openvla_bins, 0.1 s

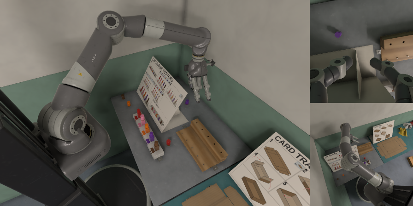R 221 -87 927, 4 74 67, 22 64 -73, 33, tips 0 -30 175, 30 123 158, 0 27 178, -30 125 157. Base. Camera 831, -3 -70 -72

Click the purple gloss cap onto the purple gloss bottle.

129 133 149 128 128 128 56 128 128 128 128 128 128 128 128 128 128 128 128 128 128 128
